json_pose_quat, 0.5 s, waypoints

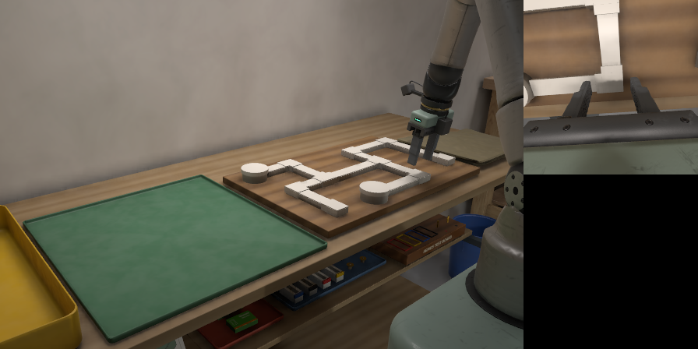R 463 -363 84, 15 1 -99, 0 -100 -1, 54. Camera -166 642 477, 72 -58 -37, -63 -78 1
{"arm": {"position": [0.463, -0.363, 0.084], "rotation": [0.003, -0.997, -0.001, -0.074], "gripper": 0.054}}

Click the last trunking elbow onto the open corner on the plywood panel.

{"arm": {"position": [0.442, -0.347, 0.129], "gripper": 0.080}}
